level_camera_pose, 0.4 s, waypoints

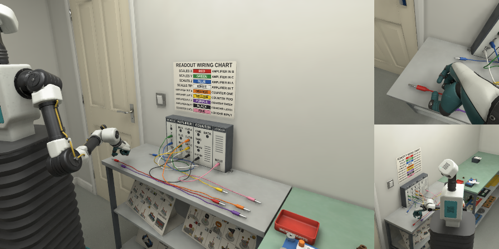R -416 539 1242, -37 89 26, 65 5 76, 12, tips 18 28 106, 17 66 107, 7 43 74, -10 40 66, -21 39 59. Base. Camera 595, -1 28 96, 100 2 0
R396635561463589526565505576012t500500500i500500500m500500500r500500500l500500500 B500500500

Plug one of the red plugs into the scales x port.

R396637562462588528562502579012i500500499l501500499
